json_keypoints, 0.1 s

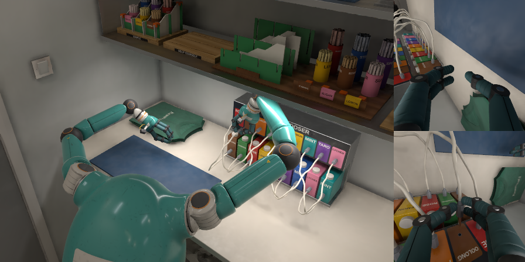R 599 -222 211, 18 36 -91, 28 87 40, 8, tips 0 -12 144, 12 11 145, -12 14 146. L 586 122 95, 5 -77 -64, 7 64 -77, 20, tips 0 19 145, 12 -18 146, -12 -18 146. Base. Camera -675 -486 1060, 78 28 -55, 34 -94 0
{"right": {"points": [577.1, -265.9, 320.7, 594.9, -234.4, 205.5, 602.6, -210.1, 216.6], "thumb": [0.0, -12.1, 144.1], "index": [11.5, 11.4, 145.4], "middle": [-11.5, 14.0, 146.5]}, "left": {"points": [580.4, 213.9, 171.4, 587.7, 134.3, 79.7, 585.0, 108.9, 110.2], "thumb": [0.0, 19.1, 145.4], "index": [11.5, -17.9, 146.4], "middle": [-11.5, -17.6, 146.2]}, "base": [0.0, 0.0, 0.000]}

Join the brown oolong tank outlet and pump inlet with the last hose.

{"right": {"points": [588.6, -267.2, 319.1, 606.7, -235.3, 204.4, 612.3, -217.6, 212.0], "thumb": [0.0, 2.1, 137.7], "index": [11.5, 0.7, 140.7], "middle": [-11.5, 0.4, 141.3]}, "left": {"points": [580.3, 213.8, 171.5, 587.6, 134.2, 79.8, 584.8, 108.7, 110.4], "thumb": [0.0, 19.5, 145.3], "index": [11.5, -18.4, 146.1], "middle": [-11.5, -17.4, 146.3]}, "base": [0.0, -0.2, 0.000]}
